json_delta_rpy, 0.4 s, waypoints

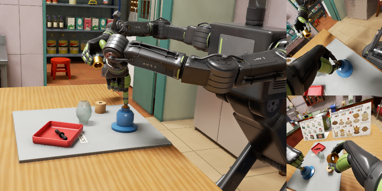R 470 -341 191, 21 76 -61, 96 -27 0, 34, tips 15 22 124, 24 70 125, 6 72 125, -10 43 56, -22 42 51. L 482 -98 112, -14 2 -99, 42 91 -4, 1, tips 18 -35 124, 17 -57 126, 6 -45 62, -10 -43 56, -22 -42 51. Base. Camera 1033 852 459, -52 -80 -29, -85 53 7

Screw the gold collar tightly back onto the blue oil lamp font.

{"right": {"position": {"x": 0.2, "y": 0.4, "z": 0.1}, "rotation": {"roll": -0.2, "pitch": 0.1, "yaw": 0.2}, "grip": 0.20, "thumb": {"thumb_x": 2.0, "thumb_y": 35.0, "thumb_z": -13.0}, "index": {"index_x": -1.9, "index_y": -17.8, "index_z": -5.1}, "middle": {"middle_x": -0.6, "middle_y": -17.1, "middle_z": -6.7}, "ring": {"ring_x": -0.2, "ring_y": -0.6, "ring_z": 0.5}, "little": {"little_x": 0.4, "little_y": 0.0, "little_z": 0.0}}, "left": {"position": {"x": 0.0, "y": -0.1, "z": 1.0}, "rotation": {"roll": 0.0, "pitch": 0.0, "yaw": -0.1}, "grip": 0.16, "thumb": {"thumb_x": -2.0, "thumb_y": 10.0, "thumb_z": 0.1}, "index": {"index_x": -0.6, "index_y": -11.9, "index_z": 0.1}, "middle": {"middle_x": 0.0, "middle_y": 1.0, "middle_z": 5.5}, "ring": {"ring_x": 0.0, "ring_y": 1.5, "ring_z": 4.0}, "little": {"little_x": 0.0, "little_y": 0.5, "little_z": 3.0}}, "base": {"forward": -0.1, "left": 0.0, "turn_left": 0.0}}
